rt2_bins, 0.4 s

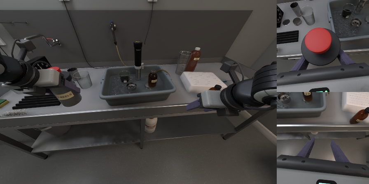R 442 -219 230, 50 2 -87, 4 -100 0, 66. L 433 373 277, 55 15 -82, 27 -96 0, 86. Base. Head 7 41. Camera 154 10 554, 75 9 -66, 12 -99 0

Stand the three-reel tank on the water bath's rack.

0 128 128 128 128 128 128 124 128 128 128 128 128 128 103 204 130 141 128 128
